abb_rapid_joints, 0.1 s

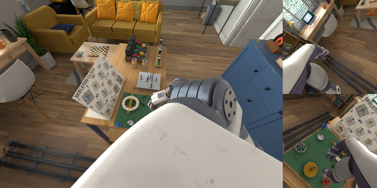R joints -44 18 41 126 72 -78 -64, 224 -373 149, 0 1 -100, 73 69 1, 24, tips 15 28 124, 24 67 125, 7 67 125, -10 40 66, -21 39 59. L joints 95 43 -68 113 68 -97 64, 539 151 523, 0 0 -100, -100 0 0, 96, tips 15 12 123, 21 -106 124, 4 -106 125, -13 -107 122, -28 -104 102. Torso joints 867. Base. Head -52 55. Camera 95 -57 768, 36 -45 -82, -78 -62 0
T_ROB_R: MoveAbsJ [-44.0,17.8,41.0,126.4,72.0,-78.4,-63.9], vmax, fine, tool0;
T_ROB_R: g_MoveTo 24.5;
T_ROB_R: Set_thumb [15.3,27.6,123.9];
T_ROB_R: Set_index [23.7,67.3,125.1];
T_ROB_R: Set_middle [6.5,66.8,124.9];
T_ROB_R: Set_ring [-9.7,40.5,66.2];
T_ROB_R: Set_little [-20.9,39.0,59.2];
T_ROB_L: MoveAbsJ [94.6,43.0,-68.1,112.7,68.1,-97.5,63.8], vmax, fine, tool0;
T_ROB_L: g_MoveTo 96.0;
T_ROB_L: Set_thumb [15.1,12.0,123.1];
T_ROB_L: Set_index [21.1,-105.6,124.2];
T_ROB_L: Set_middle [4.0,-106.2,125.3];
T_ROB_L: Set_ring [-12.5,-106.9,121.5];
T_ROB_L: Set_little [-28.1,-104.4,102.2];
Set_torso [867.0];
Set_base [0.0,0.0,0.0];
Set_head [-51.6,54.9];

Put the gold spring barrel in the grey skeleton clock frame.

T_ROB_R: MoveAbsJ [-42.5,14.0,37.2,120.6,67.7,-73.7,-68.0], vmax, fine, tool0;
T_ROB_R: g_MoveTo 27.8;
T_ROB_R: Set_thumb [15.2,25.2,124.3];
T_ROB_R: Set_index [23.9,68.9,125.3];
T_ROB_R: Set_middle [6.8,68.0,125.2];
T_ROB_R: Set_ring [-9.8,40.7,66.5];
T_ROB_R: Set_little [-20.6,38.8,59.5];
T_ROB_L: MoveAbsJ [94.6,42.9,-68.1,112.7,68.1,-97.5,63.8], vmax, fine, tool0;
